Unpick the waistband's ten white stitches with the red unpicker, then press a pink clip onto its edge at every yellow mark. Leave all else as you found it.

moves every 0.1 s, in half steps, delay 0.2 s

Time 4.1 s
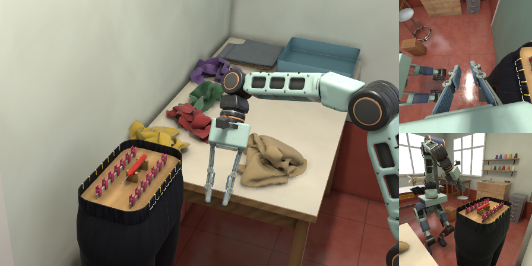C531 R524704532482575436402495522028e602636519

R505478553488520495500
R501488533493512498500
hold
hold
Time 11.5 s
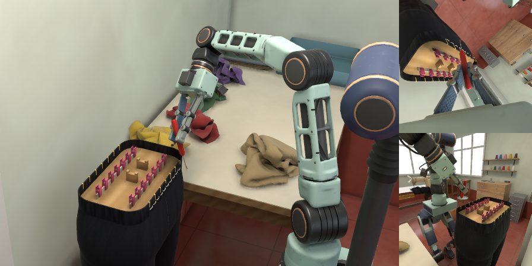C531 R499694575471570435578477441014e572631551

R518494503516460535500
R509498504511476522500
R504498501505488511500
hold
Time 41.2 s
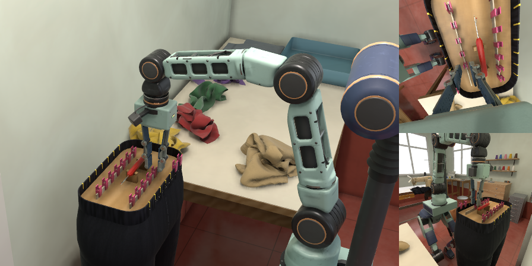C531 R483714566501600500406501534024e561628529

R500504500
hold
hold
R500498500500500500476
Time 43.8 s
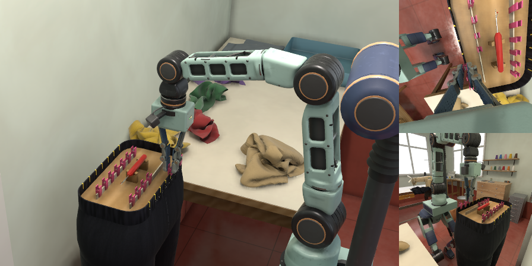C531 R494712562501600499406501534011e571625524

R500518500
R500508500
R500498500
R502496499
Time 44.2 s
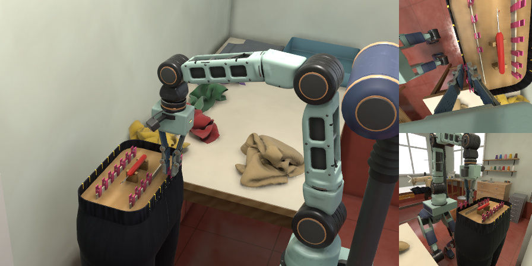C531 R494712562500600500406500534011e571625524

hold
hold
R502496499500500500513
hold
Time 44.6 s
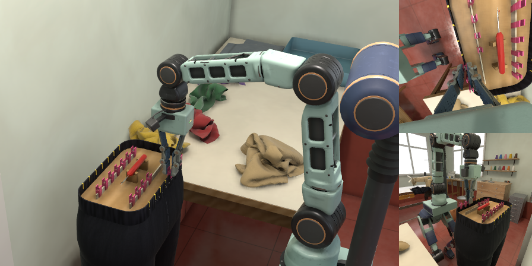C531 R494712562501600499406501534011e571625524

R500498500
hold
R496492495
R496474485
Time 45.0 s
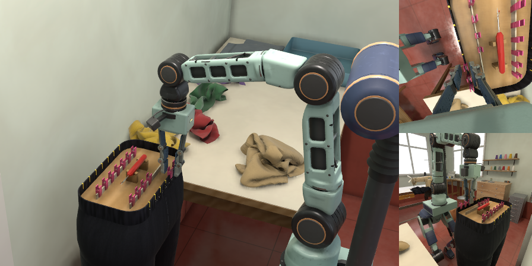C531 R494712562500600499406501534024e571625524

R474472481
R439486482
R428506488
R446516495
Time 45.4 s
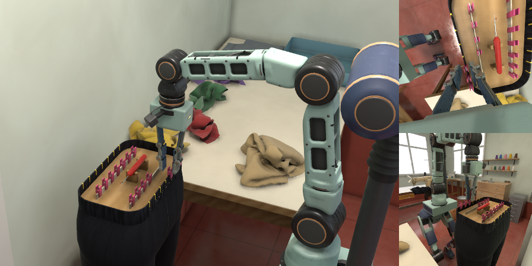C531 R487707559500600500406501534024e568626525

R473514500
hold
hold
hold
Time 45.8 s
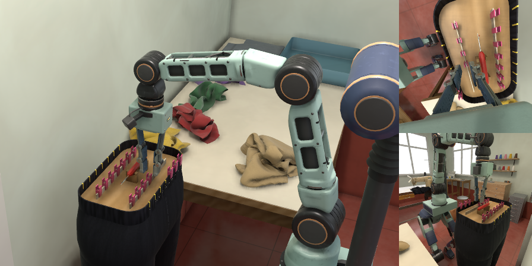C531 R480710558501600499406501534024e561628528

hold
R501520502
R501536502
R500530500
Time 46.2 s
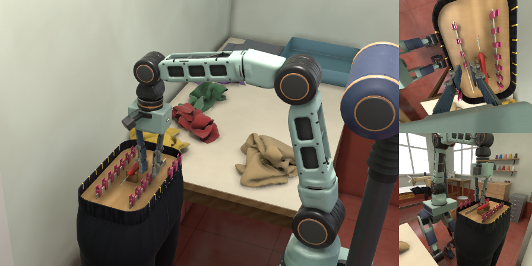C531 R480711558501600499406501534024e561628528

R500512500
hold
R500502500
R500500500500500500476
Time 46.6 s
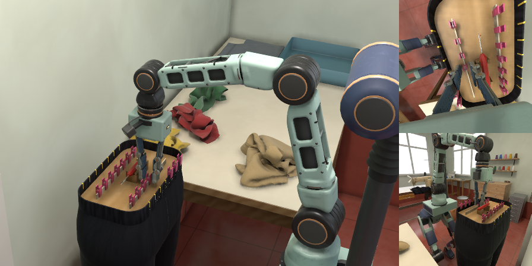C531 R480715558501600499406501534024e561628528

hold
hold
hold
hold
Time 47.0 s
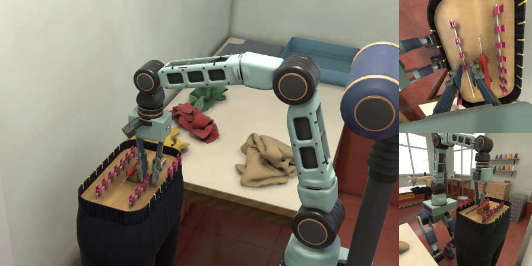C531 R480715558501600499406501534012e561628528

hold
R500498500
R500482500
R504466499
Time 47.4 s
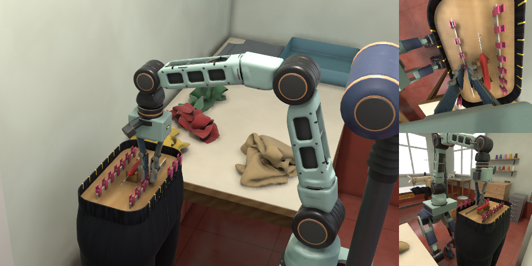C531 R480715558501600499406501534011e561628528

R522462491
R539468484
R547480482
R542496486
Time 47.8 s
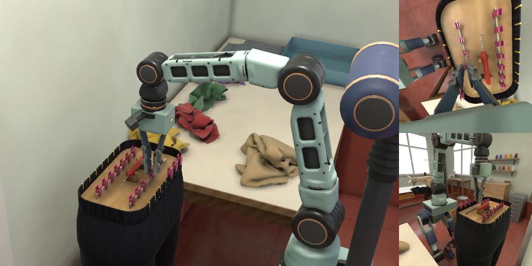C531 R484708556500600500406500534011e566626525

R526504490
R513504496
R504504499
hold
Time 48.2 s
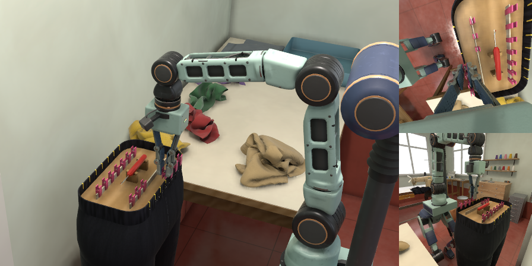C531 R491708554500600499406501534011e572625522

hold
hold
hold
R500512500
R500524500
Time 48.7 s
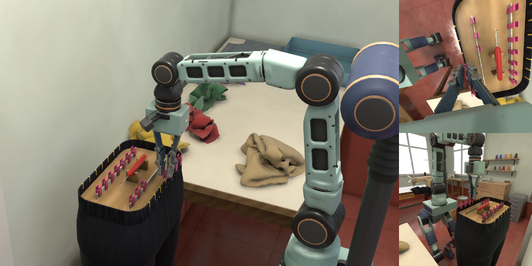C531 R491708554501600499406501534011e572625522

R500528500
R500524500
R500516500
R500516500
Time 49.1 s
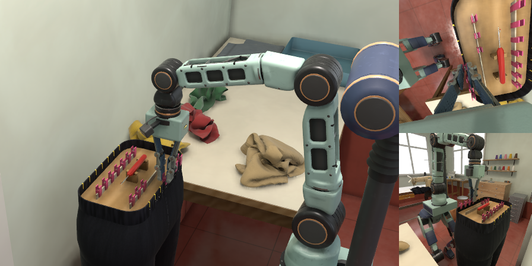C531 R491712554500600500406500534011e571625523

R500508500
R500498500
R500496500
hold
hold
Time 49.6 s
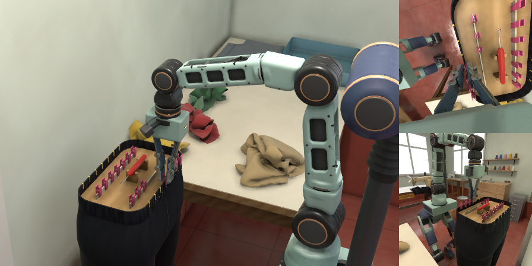C531 R491712554501600499406501534011e571625523

R500494500502500499513
hold
hold
R500502500
R498492494
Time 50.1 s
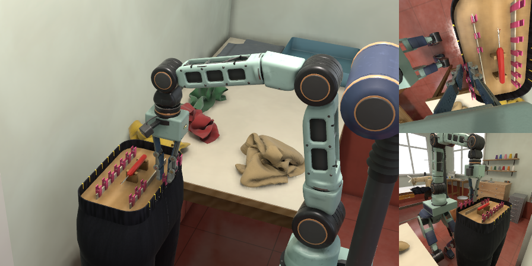C531 R491711554501600500406501534024e571625522

R496474487
R474472481
R440488480
R428508488
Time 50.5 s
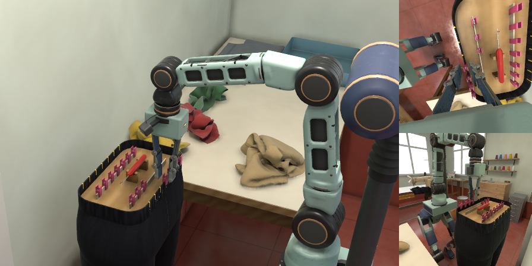C531 R490708552501600500406501534024e570625522

R446516495
R475514499
R492506500499500502500
hold
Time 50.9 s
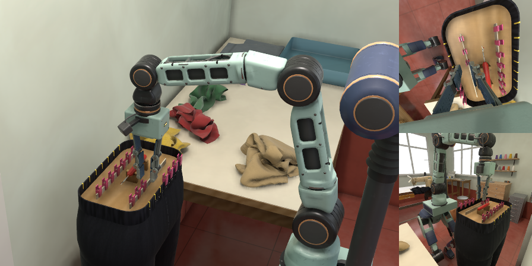C531 R477709550502600500406501534024e560628526

R501500502
hold
R500512500e500502508
R500530500
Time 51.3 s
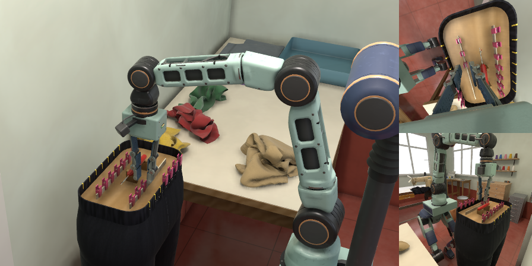C531 R477710550501600500406501534024e561627526

R501534502
R500520500
hold
hold
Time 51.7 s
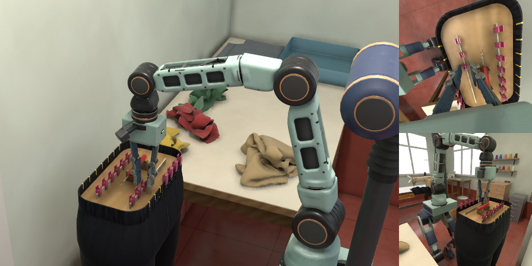C531 R477715550501600500406501534024e560628527

R500500500500500500476
hold
hold
hold
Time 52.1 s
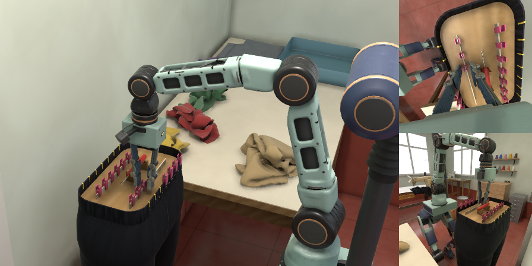C531 R477715550501600500406501534018e560628527

hold
hold
R500496500
R500482500
R504466499
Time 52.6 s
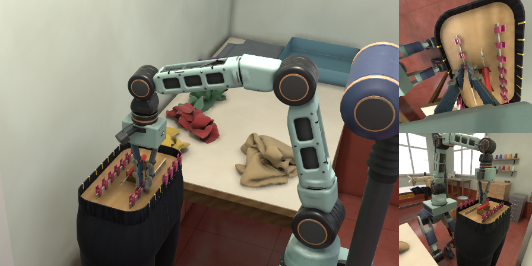C531 R477715550501600500406501534011e560628527

R521462492
R540466486
R547480484
R543496483
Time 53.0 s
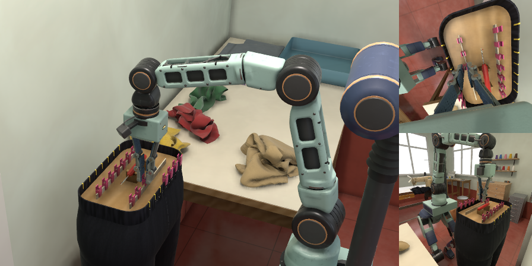C531 R481708549500600500406500534011e565626525

R528504490
R513504496
R504504499
hold
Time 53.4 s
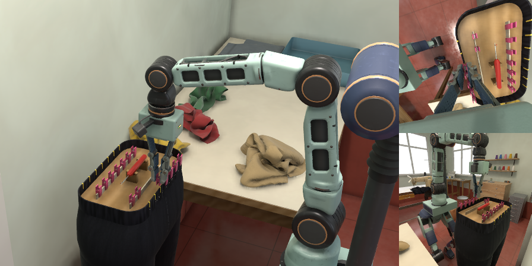C531 R488707546500600500406500534011e571625522

hold
hold
R500512500
R500526500
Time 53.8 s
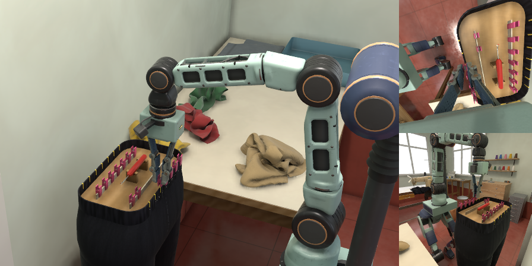C531 R488708546501600500406501534011e571625522

R498528501
R500524500
R500518500
R500516500
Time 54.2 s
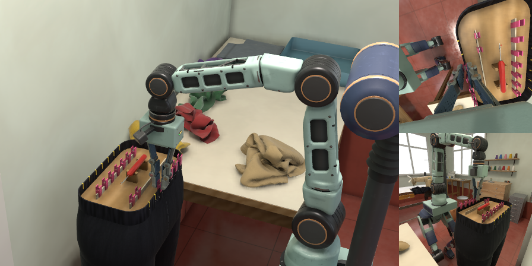C531 R488712546501600500406501534011e571625522

R500508500
R500498500
R500494500
hold
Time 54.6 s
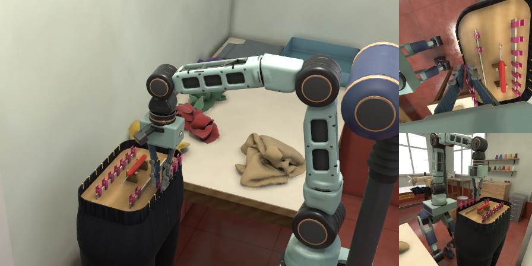C531 R488712546501600500406501534011e571625522

hold
R500494500500500500513
hold
hold
hold
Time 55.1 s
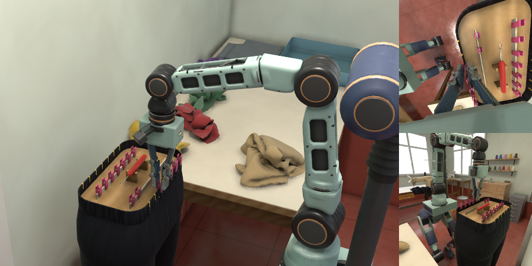C531 R488712546501600499406501534017e571625522

hold
hold
R498492494
R496476487
R474472481
